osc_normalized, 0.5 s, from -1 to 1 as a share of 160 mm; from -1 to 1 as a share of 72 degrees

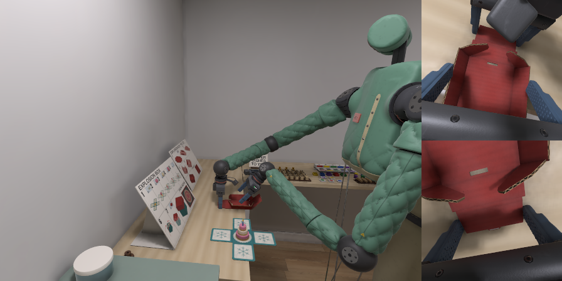R 765 -159 862, 0 0 -100, -4 100 0, 90. L 651 -157 914, 65 -3 -76, 5 -100 8, 110. Base. Camera 697 942 1457, 11 -97 -20, -99 -12 0

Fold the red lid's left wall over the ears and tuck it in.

[0.000, 0.000, 0.000, 0.000, 0.000, 0.000, -0.59, 0.005, -0.025, -0.070, 0.000, 0.000, 0.000, -1.00, 0.000, 0.000, 0.000]
